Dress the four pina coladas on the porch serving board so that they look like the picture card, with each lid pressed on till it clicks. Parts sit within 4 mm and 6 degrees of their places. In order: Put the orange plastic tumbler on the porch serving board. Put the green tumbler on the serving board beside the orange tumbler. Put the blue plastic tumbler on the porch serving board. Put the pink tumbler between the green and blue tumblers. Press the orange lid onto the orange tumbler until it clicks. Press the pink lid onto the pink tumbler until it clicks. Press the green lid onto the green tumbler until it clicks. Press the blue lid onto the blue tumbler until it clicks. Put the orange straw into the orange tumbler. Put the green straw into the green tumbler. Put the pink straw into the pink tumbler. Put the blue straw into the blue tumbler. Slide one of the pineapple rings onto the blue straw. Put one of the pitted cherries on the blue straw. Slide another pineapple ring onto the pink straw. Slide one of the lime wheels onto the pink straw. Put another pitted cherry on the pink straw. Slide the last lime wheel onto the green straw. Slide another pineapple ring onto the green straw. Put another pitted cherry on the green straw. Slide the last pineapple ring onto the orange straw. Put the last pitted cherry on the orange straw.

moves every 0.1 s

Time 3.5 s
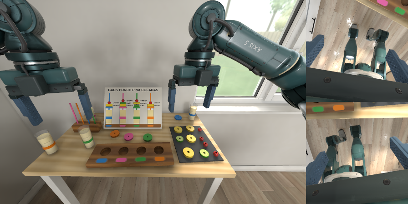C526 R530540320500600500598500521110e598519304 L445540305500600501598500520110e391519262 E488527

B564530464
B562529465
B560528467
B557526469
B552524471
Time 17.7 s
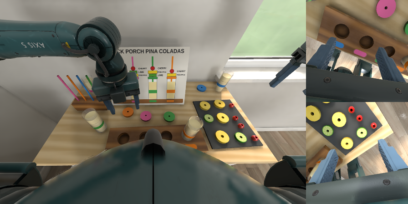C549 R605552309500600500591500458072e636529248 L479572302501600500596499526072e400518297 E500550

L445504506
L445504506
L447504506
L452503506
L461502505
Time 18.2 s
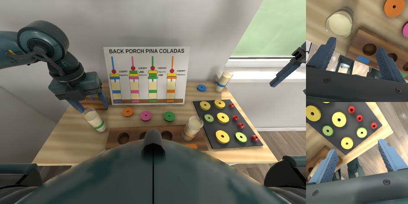C549 R605552309500600500591500458072e636529248 L448574306501600500596499526072e379526275 E500550

L474501504
L486501502
hold
hold
hold
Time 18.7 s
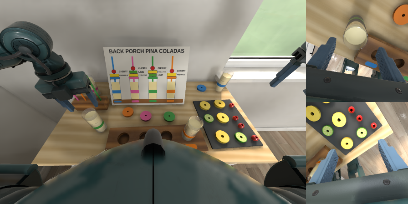C549 R605552309500600500591500458072e636529248 L440574307500600500596500526072e375528269 E500550

hold
L499506500
L498513500e500500498
L498523500
L498531501
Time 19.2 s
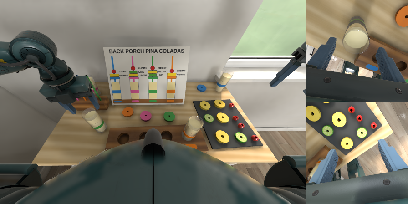C549 R605552309500600500591500458072e636529248 L440578307500600500596500526072e375529268 E500550

L499535500
L500531500
L500523500
L500515500
L500507500
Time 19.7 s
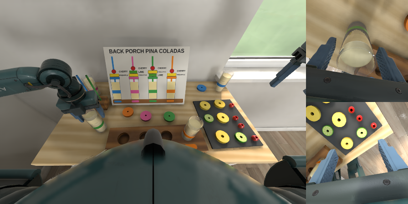C549 R605552309500600500591500458072e636529248 L440594307500600500596500526072e375534268 E500550

L500502500
hold
hold
L500500500500500500473
hold
hold
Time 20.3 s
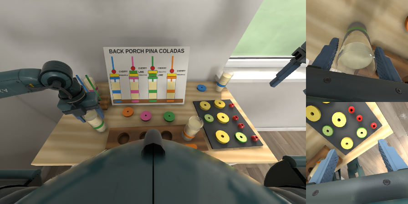C549 R605552309500600500591500458072e636529248 L440595307500600500596500526063e375534268 E500550

hold
hold
hold
L500497500
L500491500
L503481500500501500500
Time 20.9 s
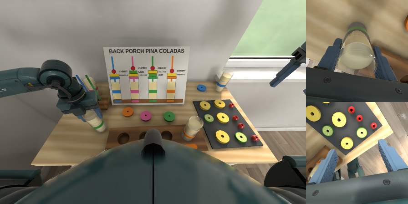C549 R605552309500600500591500458072e636529248 L440593307500600500596500526052e375534268 E500550

L508470499
L519466497500502500500
L532469495500503500500e517481527
L542477494500504500500
L548485493500503500500
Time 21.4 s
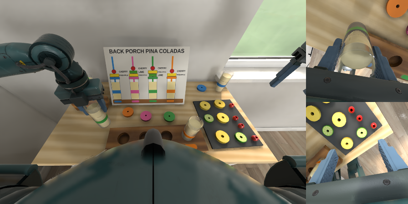C549 R605552309500600500591500458072e636529248 L452578305500600500598500522052e381526279 E500550

L550492492500503500500
L551497492500503500500
L552501492500503500500
L552503492500503499500e548492533
L552504491500503499500e550493529
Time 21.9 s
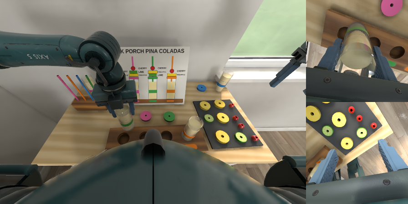C549 R605552309500600500591500458072e636529248 L480577300499600500599501517052e404521300 E500550

L551505491500503499500e552495525
L551505492500503499500
L551505492500503499500
L549504492
L544503493501502500500
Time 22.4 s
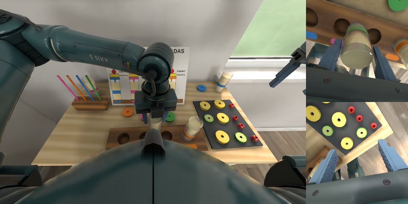C549 R605553309500600500591500458072e636529248 L507580296500600499599500512052e433520311 E500550

L535502495500502500500
L523501497500502499500
L512501499500501499500
L504500500
hold
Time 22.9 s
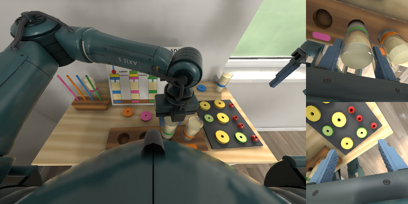C549 R605552309500600500591500458072e636529248 L518581294500600500600500509052e445521312 E500550

hold
L500503499
L500508499
L500512499
L499512499
L499513500
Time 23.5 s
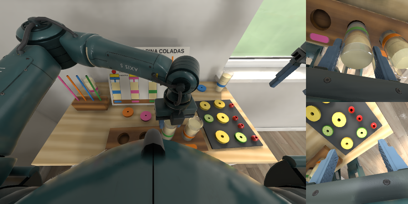C549 R605552309500600500591500458072e636529248 L518586294500600500600500509052e445523312 E500550

L500514500
L500513500
L500510500
L500506500
hold
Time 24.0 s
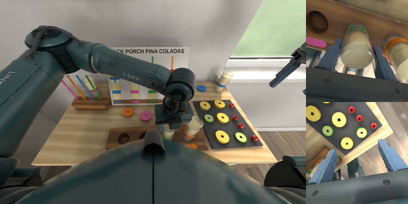C549 R605552309500600500591500458072e636529248 L518592294500600500600500509052e446527313 E500550

hold
L500501500500500500520
hold
hold
hold
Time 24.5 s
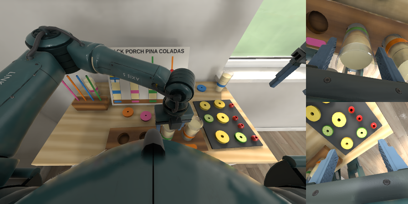C549 R605552309500600500591500458072e636529248 L518592294500600500600500509072e446527313 E500550

hold
hold
R500501503 L500496500
R501503508 L500490500
R502506519 L500478500
R502510531 L499464500500499500500e497478496
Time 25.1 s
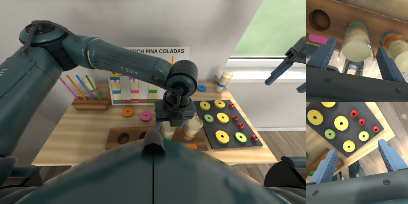C549 R605554315500600500591500458072e636528250 L518585294500600500600500509072e445524313 E500550

R503514541 L492457502500498500500
R503516547e490487530 L479457503500497500500
R503516550 L465464504500497500500
R503516551 L454474506500496500500
R504517551 L447482507500495501500
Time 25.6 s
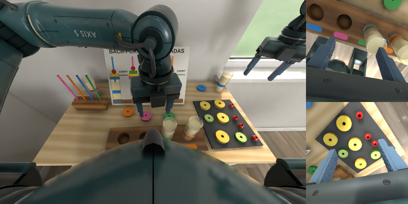C549 R607563340500600499591500458072e630522268 L501566296500600501599499516072e430514309 E500550

R504517551 L444488507499495501500
R504517551 L443492506499496501500
R503517551 L442494506500496500500e443505471
R503516549 L442494507500495500500
R503514546 L442493507499495501500
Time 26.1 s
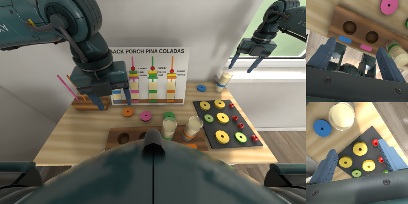C549 R608572367500600499591500458072e615523290 L471562299501600500597499524072e399517295 E500550

R503511537 L443493507499496501500
R502508525 L443493507500496501500
R501504513 L443493506500495501500
L442493506500495501500e469511454
L442494507499495501500e474510455
